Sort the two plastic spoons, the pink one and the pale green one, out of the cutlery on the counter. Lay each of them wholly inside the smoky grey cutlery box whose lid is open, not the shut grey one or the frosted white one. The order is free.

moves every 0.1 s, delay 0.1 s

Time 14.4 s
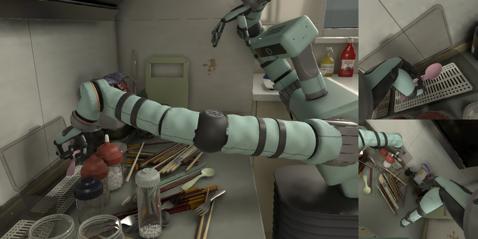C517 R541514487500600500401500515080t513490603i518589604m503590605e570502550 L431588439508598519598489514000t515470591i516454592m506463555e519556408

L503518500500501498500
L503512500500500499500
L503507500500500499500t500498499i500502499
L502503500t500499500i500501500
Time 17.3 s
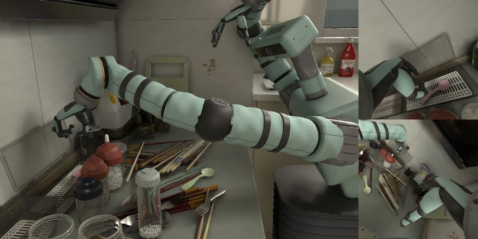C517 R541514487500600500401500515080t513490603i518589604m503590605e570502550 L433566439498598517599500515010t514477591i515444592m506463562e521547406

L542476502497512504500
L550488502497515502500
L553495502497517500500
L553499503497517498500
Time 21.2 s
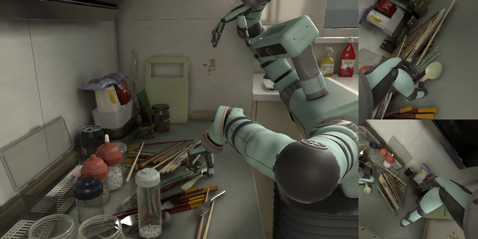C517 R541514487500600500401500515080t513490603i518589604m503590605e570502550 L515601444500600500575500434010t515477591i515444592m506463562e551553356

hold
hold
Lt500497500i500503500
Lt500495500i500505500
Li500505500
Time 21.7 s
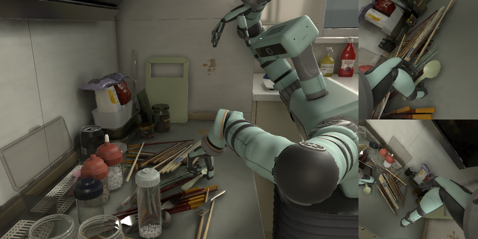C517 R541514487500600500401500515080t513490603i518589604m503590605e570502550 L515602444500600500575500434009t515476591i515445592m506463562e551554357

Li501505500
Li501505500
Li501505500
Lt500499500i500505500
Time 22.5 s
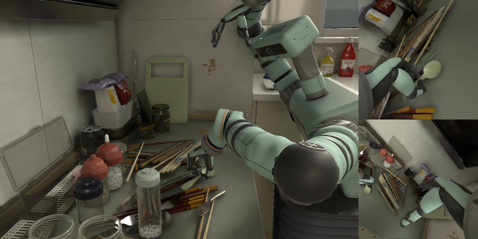C517 R541514487500600500401500515080t513490603i518589604m503590605e570502550 L515602444500600500575500434000t514471591i515454593m506463562e551554357

Lt501496498
Lt500497499m500500497
Lm500500497
hold
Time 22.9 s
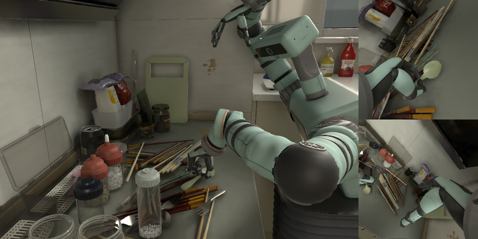C517 R541514487500600500401500515080t513490603i518589604m503590605e569502550 L515602444500600500575500434000t515471590i516455592m506463559e551554357

L501497500m500500498
L501491500m500500498
L500482501
L496472500500498500500
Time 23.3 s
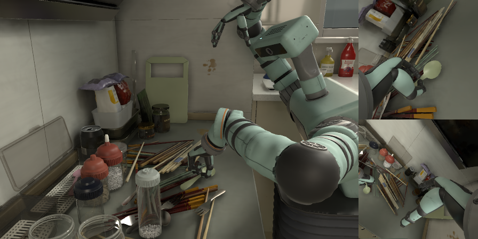C517 R541514487501600500401500515080t513490603i518589604m503590605e570502550 L515600444500600500575500434000t514471590i516455592m506463556e551552357

L491465499500496500500
L484460498500494501500
L477456497500492502500
L474455496500491502500e492488510
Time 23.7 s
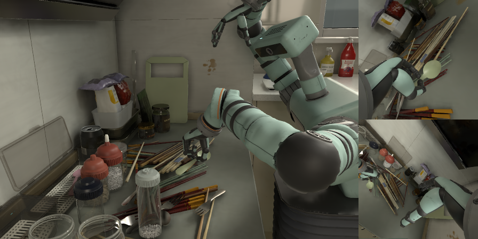C517 R541514487500600500401500515080t513490603i518589604m503590605e570502550 L509584443499600500580500440000t514471590i516455592m506463556e550548359

L472457496500490501500
L468461495500489502500
L463466494501488502500
L458472493501487503500
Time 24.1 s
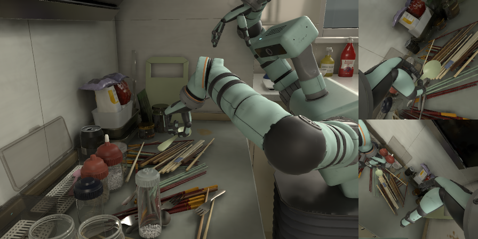C517 R541514487500600500401500515080t513490603i518589604m503590605e570502550 L495567440498600500588502453000t514471590i516455592m506463556e545543364

L455479493500486503500
L453485493500485503500
L452490493500485503500
L450495492500486503500
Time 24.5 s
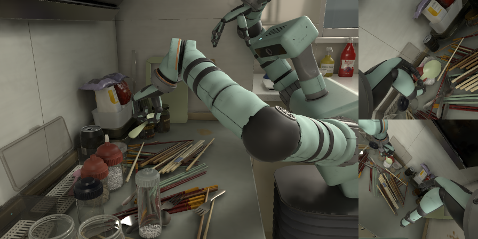C517 R541514487500600500401500515080t513490603i518589604m503590605e570502550 L475559436496600501596504472000t514471590i516455592m506463556e537542373

L450497492500486504500
L450499492500485504500
L450500492500485504500
L450501492500486504500t501496499i500503499
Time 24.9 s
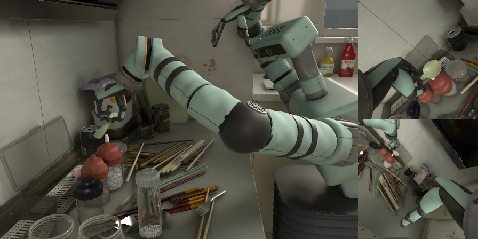C517 R541514487500600500401500515080t513490603i518589604m503590605e570502550 L452558432493600500600507493000t514471590i516455592m506463556e529543386

L452504492500486503500
L458515493499488501500
L467527495500490499500
L480532497500494497500
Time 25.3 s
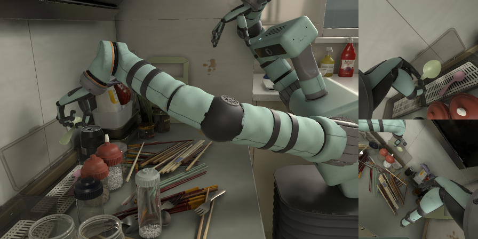C517 R541514487500600500401500515080t513490603i518589604m503590605e570502550 L432562428494600500599506512000t515471591i516456591m506463555e522546404

L493530499499498497500
L500523500499499498500
L502514500500499499500
L502507500
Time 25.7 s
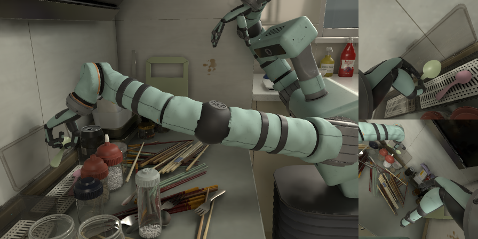C517 R541514487500600500401500515080t513490603i518589604m503590605e570502550 L429573428499600500599502516000t515471591i516456591m506463555e521549407

hold
hold
hold
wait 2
L504498500
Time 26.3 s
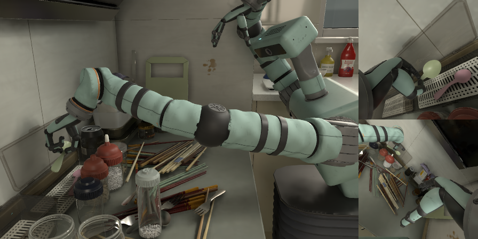C517 R541514487500600500401500515080t513490603i518589604m503590605e570502550 L428576428499600500599501516000t515471591i516456591m506463555e520550407

hold
hold
hold
L503505500501500498500
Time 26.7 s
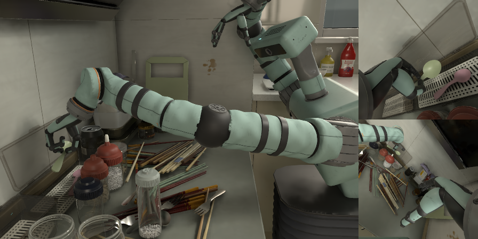C517 R541514487500600500401500515080t513490603i518589604m503590605e570502550 L429576428499600500599501516000t515471591i516456591m506463555e520551406

L503513500501501496500
L503520500500501496500
L504523500500500496500
L503524500501500497500e498510504
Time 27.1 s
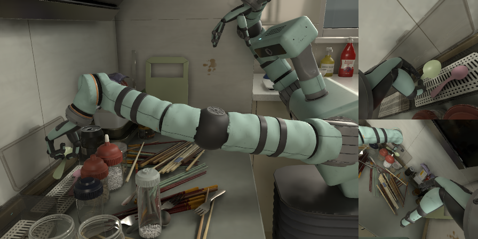C517 R541514487500600500401500515080t513490603i518589604m503590605e570502550 L429583427504600500599496516000t515471591i516456591m506463555e520554407

L503525500501500498500e497510502
L503521500
L503517500
L502511501
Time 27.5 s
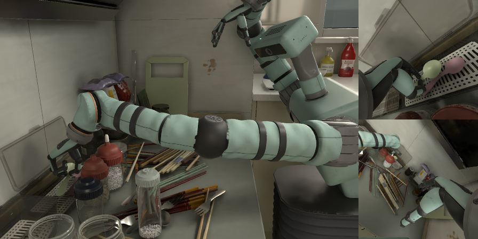C517 R541514487500600500401500515080t513490603i518589604m503590605e570502550 L429594427507600501599493516000t515471591i516456591m506463555e519558404

L502506501t500497498i500501500
L503502501t500499499
Lt500501500i500499500
Lt500502500i500499500
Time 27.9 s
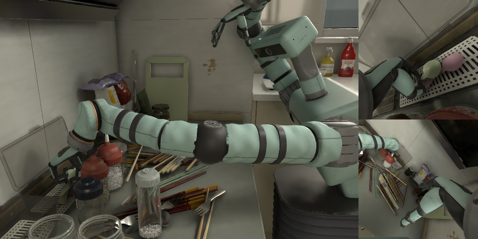C517 R541514487500600500401500515080t513490603i518589604m503590605e570502550 L429597428507600501599493516000t515471591i516456592m506463555e519559404

Lt500502500i500498500
Lt500503500i499497500
Lt500506500i499492500m500500501
Lt500503500m500500504
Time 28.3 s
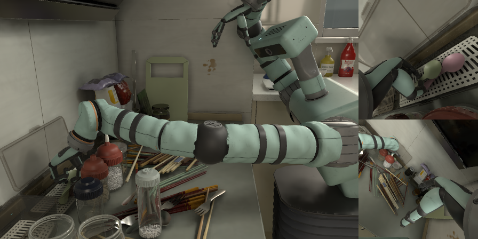C517 R541514487500600500401500515080t513490603i518589604m503590605e570502550 L429597428507600501599493516002t515473591i516454592m506463555e519559404

Lt500501500i499494500m500500505
Lm500500505
hold
hold
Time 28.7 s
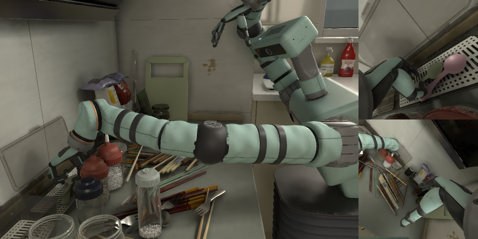C517 R541514487500600500401500515080t513490603i518589604m503590605e570502550 L429597428507600501599493516008t514476591i515446592m506463561e519559404

L502491500m500500501
L502482500500499500500
L503472501499499501500
L504464501499499502500t500502500i500497500
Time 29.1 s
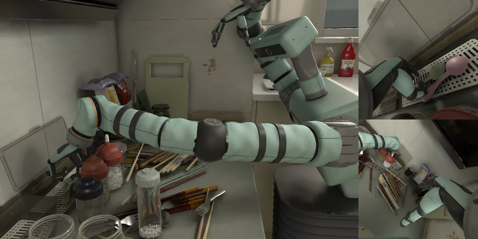C517 R541514487500600500401500515080t513490603i518589604m503590605e570502550 L429592428507600501598493516008t514475591i515446592m506463562e519556406

L504457500499500504500t499508500i499492500
L504452500499500507500t499513500i499487499
L508449499499500507500t498511501i499489500
L514450499499500506500t498508500
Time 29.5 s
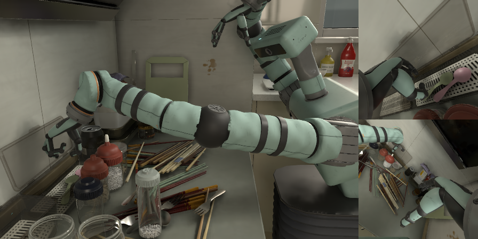C517 R541514487500600500401500515080t513490603i518589604m503590605e570502550 L430573428499600500599501517021t514484591i514437592m506463562e521548405

L522456497i499497500e509480485
L528463496500500502500e509484479
L529470496t501501500e509488480
L526477496t501500500e506493486
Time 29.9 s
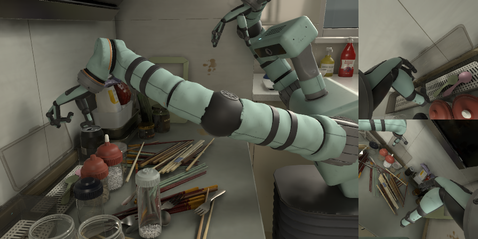C517 R541514487500600500401501515080t513490603i518589604m503590605e570503550 L439555426493600499598507517029t512489591i513432592m506463562e526540395

L519483497500500499500e504494492
L512491499
L506495500
hold
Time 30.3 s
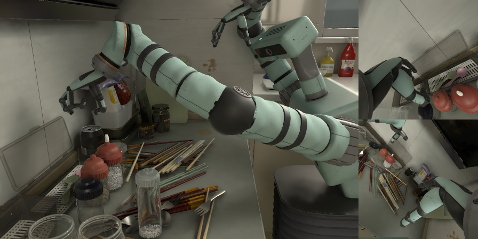C517 R541514487500600500401500515080t513490603i518589604m503590605e570503550 L446549425494600499598506517029t513489591i513432591m506463562e528538392

hold
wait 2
L502498501
L501498501
hold
